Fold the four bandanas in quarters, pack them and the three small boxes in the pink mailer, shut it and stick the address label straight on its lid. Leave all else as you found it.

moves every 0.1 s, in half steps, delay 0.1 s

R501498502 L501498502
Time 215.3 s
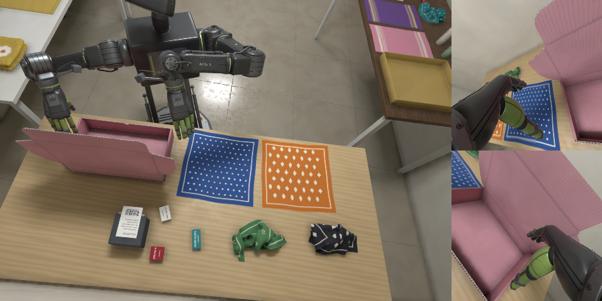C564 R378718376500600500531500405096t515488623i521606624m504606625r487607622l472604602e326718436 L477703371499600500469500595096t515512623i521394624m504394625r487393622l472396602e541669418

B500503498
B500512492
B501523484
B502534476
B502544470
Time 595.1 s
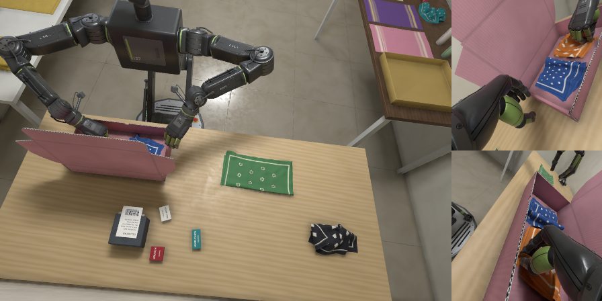C564 R389768387501600499597499475000t515533624i521547625m503548625r487547622l472549610e312702441 L470740374491599489562514577034t515478625i521428626m504429626r488428622l472426609e555682434

hold
Rm503491496
R501498502
R500488500
R501476497
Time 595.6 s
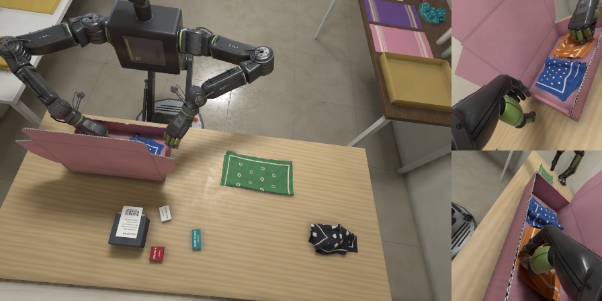C564 R389767387501600500597499475000t515534624i521548625m506549625r487547622l472549610e312702441 L470740374491599489562514577034t515478625i521428626m504429626r488428622l472426609e555682434

R503462494
R505454493
R505454493t504532485
R505456493500498500500
R507456492502496499500
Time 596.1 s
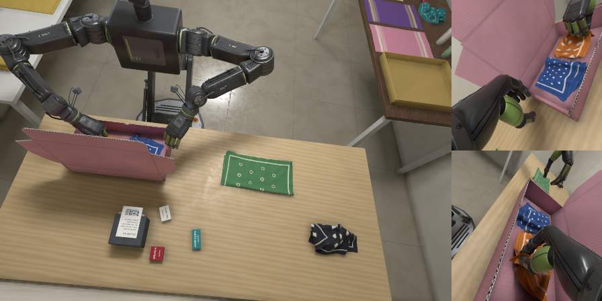C564 R389756384501600499597499476000t515534624i521547625m506549626r487547622l472549610e312698441 L470740374491599489562514577034t515478625i521428626m504429626r488428622l472426609e555682434

R509456491501494497500
R511456491499494498500e509482488
R513456490499494498500e509480488
R513458490499494498500e514484483
R513462490500494500500
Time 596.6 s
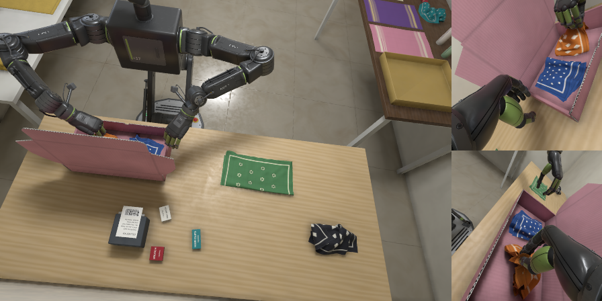C564 R392745381503600500598497482000t515534624i521547625m506549626r487547622l472549610e315694437 L470740374491599489562514577034t515478625i521428626m504429626r488428622l472426609e555682434

R510470494500496500500
R508482498
R502492499
hold
R499498503
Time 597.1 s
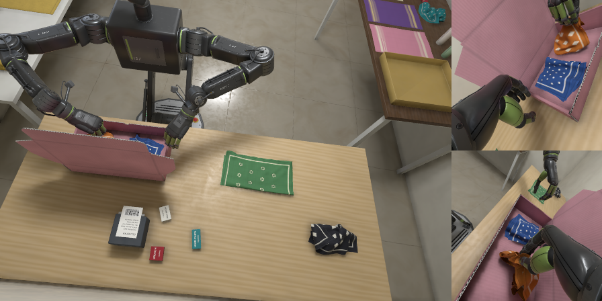C564 R394741380503600500599497483000t515534624i521547625m506549626r487547622l472549610e316693435 L470740374491599489562514577034t515478625i521428626m504429626r488428622l472426609e555682434

hold
hold
hold
hold
hold
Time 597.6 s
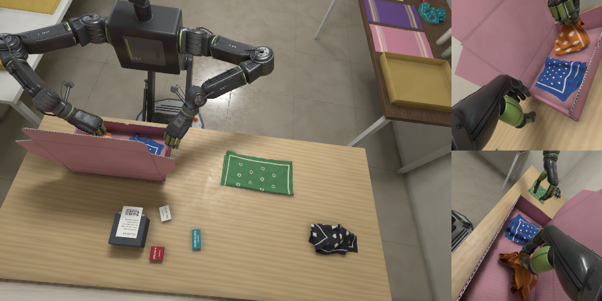C564 R394741380503600500599497483000t515534624i521547625m506549626r487547622l472549610e316693435 L470740374491599489562514577034t515478625i521428626m504429626r488428622l472426609e555682434

hold
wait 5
R502480499500498496500 L500490500505498504500
R503460498499498494500 L501482497510496510500
R505442497499498494500 L499474494514494517500
R507430496498498492500 L498470492516492521500
